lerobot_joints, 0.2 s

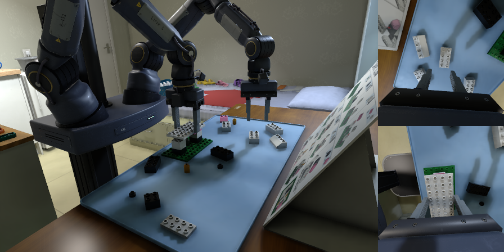R joints -18 47 17 108 -43 47 -24, 385 0 80, 0 0 -100, 100 1 0, 63. L joints 3 49 10 82 -34 56 -44, 551 180 78, 0 0 -100, -93 -36 0, 46. Torso joints 472. Base. Camera 801 -587 346, -53 77 -34, 83 55 -7
{"right_j1.pos": -18.3, "right_j2.pos": 46.6, "right_j3.pos": 17.4, "right_j4.pos": 108.1, "right_j5.pos": -42.6, "right_j6.pos": 46.9, "right_j7.pos": -23.7, "right_grip.pos": 57, "left_j1.pos": 2.6, "left_j2.pos": 48.9, "left_j3.pos": 9.8, "left_j4.pos": 82.3, "left_j5.pos": -33.8, "left_j6.pos": 55.7, "left_j7.pos": -44.2, "left_grip.pos": 42, "t1.pos": 472.3, "forward.pos": 0.0, "left.pos": 0.0, "turn_left.pos": 0.0}

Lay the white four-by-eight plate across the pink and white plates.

{"right_j1.pos": -17.5, "right_j2.pos": 47.2, "right_j3.pos": 18.2, "right_j4.pos": 108.2, "right_j5.pos": -43.9, "right_j6.pos": 46.9, "right_j7.pos": -22.7, "right_grip.pos": 48, "left_j1.pos": 2.1, "left_j2.pos": 49.7, "left_j3.pos": 9.6, "left_j4.pos": 82.2, "left_j5.pos": -34.0, "left_j6.pos": 55.1, "left_j7.pos": -43.5, "left_grip.pos": 42, "t1.pos": 472.2, "forward.pos": 0.0, "left.pos": 0.1, "turn_left.pos": 0.0}
